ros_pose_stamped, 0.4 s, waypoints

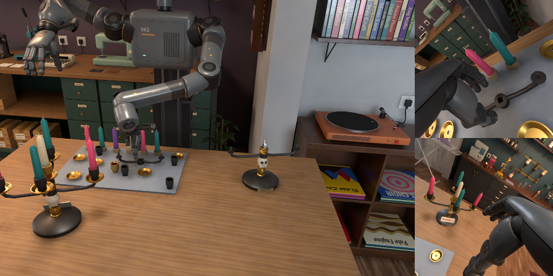R 522 -300 1254, 15 13 -98, 99 -8 14, 96, tips 17 -13 122, 29 106 123, 6 107 125, -18 107 121. L 460 -33 924, 0 -1 -100, 97 25 -1, 48, tips 17 -14 124, 26 -79 125, 6 -79 125, -13 -40 67. Camera 1569 350 1557, -89 -8 -44, -11 99 3
right_pose: {position: {x: 0.5222, y: -0.2996, z: 1.2540}, orientation: {x: 0.727, y: 0.680, z: 0.100, w: 0.004}}
right_gripper: {position: 0.0960}
right_thumb: {thumb_x: 0.0169, thumb_y: -0.0127, thumb_z: 0.1219}
right_index: {index_x: 0.0291, index_y: 0.1060, index_z: 0.1235}
right_middle: {middle_x: 0.0056, middle_y: 0.1070, middle_z: 0.1246}
right_ring: {ring_x: -0.0180, ring_y: 0.1068, ring_z: 0.1211}
left_pose: {position: {x: 0.4602, y: -0.0334, z: 0.9238}, orientation: {x: 0.614, y: 0.789, z: -0.006, w: 0.002}}
left_gripper: {position: 0.0484}
left_thumb: {thumb_x: 0.0167, thumb_y: -0.0142, thumb_z: 0.1237}
left_index: {index_x: 0.0265, index_y: -0.0789, index_z: 0.1247}
left_middle: {middle_x: 0.0056, middle_y: -0.0793, middle_z: 0.1247}
left_ring: {ring_x: -0.0131, ring_y: -0.0401, ring_z: 0.0666}

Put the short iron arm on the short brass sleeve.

right_pose: {position: {x: 0.5224, y: -0.2991, z: 1.2541}, orientation: {x: 0.727, y: 0.679, z: 0.100, w: 0.004}}
left_pose: {position: {x: 0.4564, y: -0.0188, z: 0.8939}, orientation: {x: 0.614, y: 0.789, z: -0.007, w: 0.003}}
left_gripper: {position: 0.0333}
left_thumb: {thumb_x: 0.0167, thumb_y: -0.0214, thumb_z: 0.1237}
left_index: {index_x: 0.0262, index_y: -0.0708, index_z: 0.1247}
left_middle: {middle_x: 0.0056, middle_y: -0.0703, middle_z: 0.1248}
left_ring: {ring_x: -0.0133, ring_y: -0.0401, ring_z: 0.0661}
